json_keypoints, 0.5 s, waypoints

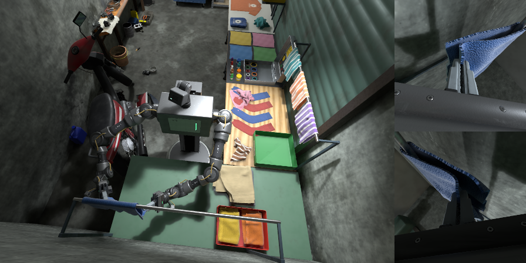R 655 -369 1193, 57 58 58, 71 1 -70, 3. L 680 -152 1173, 58 -58 58, -71 0 71, 3. Base. Camera 769 123 2278, -48 -3 -88, -9 100 2
{"right": {"points": [586.4, -438.3, 1122.6, 646.7, -369.0, 1200.8, 663.2, -368.9, 1184.4]}, "left": {"points": [610.5, -83.3, 1103.4, 671.9, -152.5, 1180.7, 688.2, -152.4, 1164.4]}, "base": [0.0, 0.0, 0.000]}

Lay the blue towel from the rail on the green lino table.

{"right": {"points": [537.9, -430.2, 1134.3, 606.6, -365.7, 1209.3, 620.5, -365.6, 1193.7]}, "left": {"points": [537.7, -76.8, 1139.4, 605.1, -145.5, 1212.0, 619.6, -145.4, 1195.1]}}
